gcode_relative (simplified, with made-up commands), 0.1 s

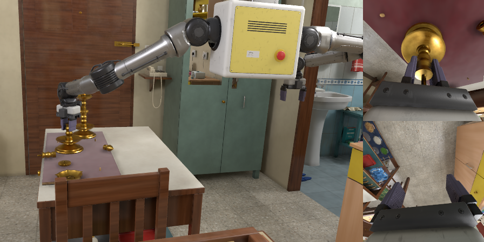R 260 -366 288, 0 0 -100, 0 -100 0, 94. L 344 713 120, -1 0 -100, -59 -81 0, 30. Base. Camera -1295 629 560, 94 -26 -23, -25 -97 6

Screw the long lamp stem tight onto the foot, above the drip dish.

T2 G91 G1 X0.0 Y0.0 Z0.0 A0.0 B0.0 C-11.6 S20.9
